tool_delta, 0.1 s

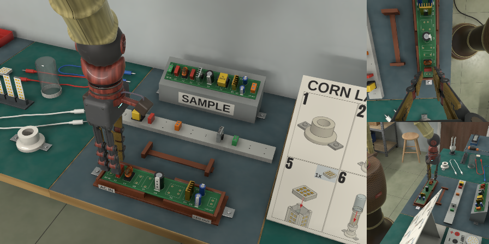R -135 597 610, 0 100 0, -35 0 -94, 29. Camera 1520, 1 63 78, 100 -2 0

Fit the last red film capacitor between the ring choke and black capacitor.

R501487482500500500500
